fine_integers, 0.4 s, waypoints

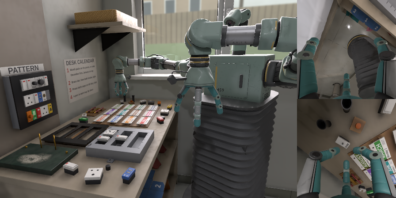R 156 -796 87, 1 1 -100, 56 83 1, 40, tips 0 -28 147, 24 14 147, -24 13 147. L 489 55 198, 0 0 -100, 0 -100 0, 142, tips 0 82 147, 71 -41 147, -71 -41 147. Base. Camera 1016 361 398, -68 -69 -24, -70 71 -3
15649,-79599,8704,9226,29986,122,3951,0,-2803,14665,2416,1373,14664,-2390,1349,14711,48894,5547,19820,-31401,-15,25,14210,0,8200,14657,7109,-4105,14653,-7110,-4103,14653,0,0,0

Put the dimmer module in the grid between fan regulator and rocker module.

13374,-81850,5904,10000,29803,36,4019,0,-2841,14687,2463,1375,14687,-2398,1395,14729,48921,5538,19858,-31406,-16,16,14210,0,8202,14656,7109,-4105,14653,-7110,-4103,14653,-4,-3,5
